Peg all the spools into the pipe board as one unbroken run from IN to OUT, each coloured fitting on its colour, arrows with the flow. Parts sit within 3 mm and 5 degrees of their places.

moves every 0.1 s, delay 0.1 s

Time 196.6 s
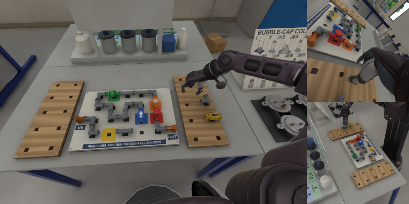C553 R545614355502600500408502538032t513509605i513570606m505537562r491533555l482533549e600550297 E482553

R551506502500515500500
R540515502501514501500
R526524501501514501500
R513524500500512500500
R504517500500510500500
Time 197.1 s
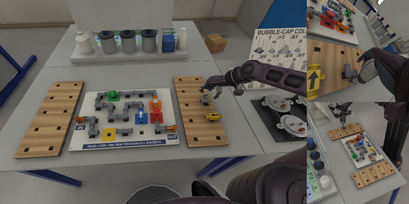C553 R566622356500600500421500562032t513509605i513570606m505537562r491533555l482533550e606552286 E482553

R500509500
R499503499501502500500
hold
hold
hold
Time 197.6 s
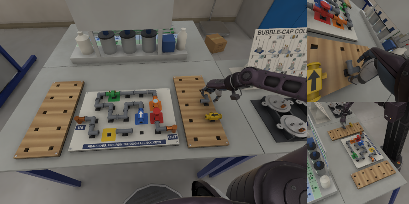C553 R566625356500600500425500566032t513509605i513570606m505537562r491533555l482533550e606553286 E482553

R498506500t500504500i500496500
R498513499
R499515499t500504500i500495500
R499511499t500504500i500495500
R499505499t500504500i500495500
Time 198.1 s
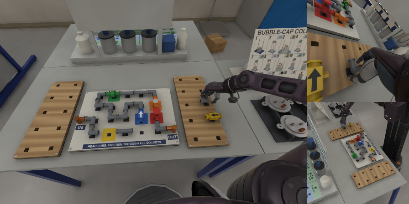C553 R566629356500600500425500566026t513513605i513565606m505537562r491533555l482533550e605554287 E482553

Rt500504500i500495500
Rt500505500i500494500
Rt500505500i500494500
Rt500505500i500494500
Rt500505500i500494500
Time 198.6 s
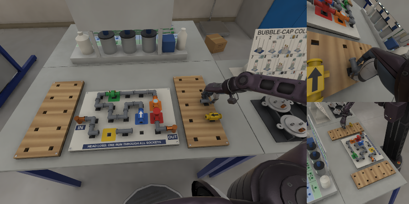C553 R566630356500600500425500566015t513520605i513557606m505537562r491533555l482533550e605554288 E482553

Rt500505500i500498500
Rt499503499i500495499l500500499
Rt500503499m500500499r500501498
Rm500500498l500500498
R499496500
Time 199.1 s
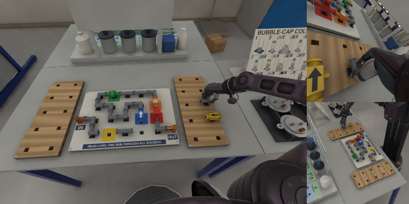C553 R566630356500600500425500566013t513520605i512556606m505537561r491534554l482533549e605554288 E482553

R499491500
R499483499
R498477499
R496469499
R492465499
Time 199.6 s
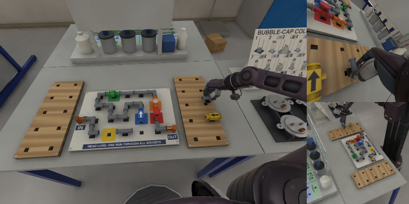C553 R565621356500600501424500566013t513520605i512555606m505537560r491534553l482533548e607552285 E482553

R478466499499500500500
R464471498
R452482496
R447493493
R444499489500500500500
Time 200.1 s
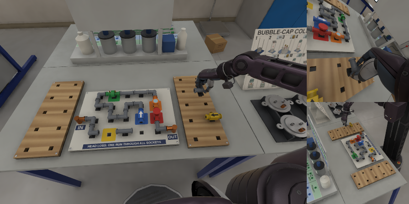C553 R548610354500600500425500566013t513520605i512555606m505537560r491534553l482533548e605551289 E482553

R444500486
R446500483
R447500480
R449500477
R450499474
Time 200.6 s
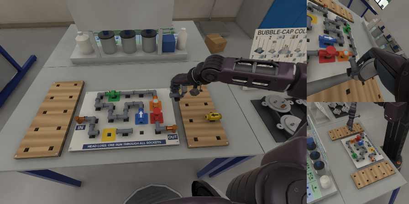C553 R523610346501600500424501566013t513520605i512555606m505537560r491534553l482533548e599551298 E482553

R452499471
R453500468e471489529
R456500466e468487528
R458500463
R462507461499500500500
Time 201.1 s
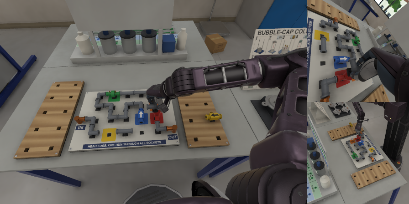C553 R500610331501600500424500566013t513520605i512555606m505537560r491534553l482533548e585549312 E482553

R467514463
R477524472
R487530483
R495527492
R499519497
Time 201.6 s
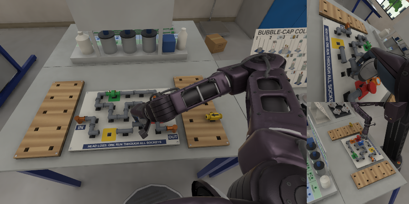C553 R488620317501600499424501566013t513520605i512555606m505537560r491534553l482533548e570558320 E482553

R500510498
hold
R499500499
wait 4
R499500499500501499500
R499501499500502498500
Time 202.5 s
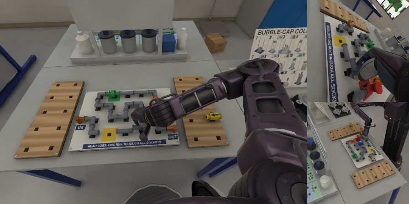C553 R488624317501600499424501566013t513520605i512555606m505537560r491534553l482533548e568562320 E482553

R499502499
R500504500e498498501
R500506500e500501500
R499506500e499502500
R499506499
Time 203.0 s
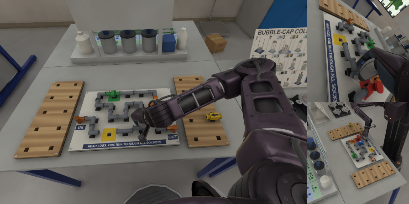C553 R488626317502600499426502567013t513520605i512555606m505537560r491534553l482533548e567563320 E482553

R499505499
R499504499
R499503500
R499502500
R499503499
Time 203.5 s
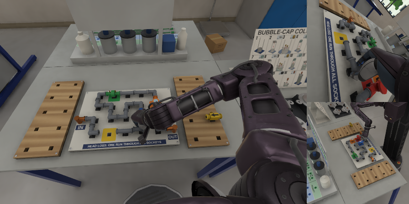C553 R488628317502600499426502567013t513520605i512555606m505537560r491534553l482533548e567564320 E482553

R499504499
R499505499
R500504499
hold
hold
